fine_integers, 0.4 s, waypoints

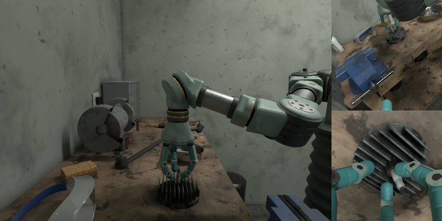R 544 -381 945, 1 0 -100, 56 83 1, 29, tips 0 -27 147, 18 10 147, -17 10 147. L 408 50 1074, 32 -94 -12, -94 -33 12, 142, tips 0 82 147, 71 -41 147, -71 -41 147. Camera 909 -22 1209, -66 -73 -17, -75 67 1
54446,-38107,94511,9192,29947,86,2876,0,-2706,14672,1766,1007,14661,-1706,996,14673,40819,5037,107392,15885,-10030,12930,14210,0,8202,14656,7110,-4104,14652,-7110,-4104,14652

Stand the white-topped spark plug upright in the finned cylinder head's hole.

54775,-37376,94721,9284,30238,-973,2871,0,-2225,14669,1928,1142,14648,-1958,1141,14663,40808,5025,107397,15882,-10038,12940,14210,0,8202,14656,7111,-4104,14652,-7111,-4104,14652
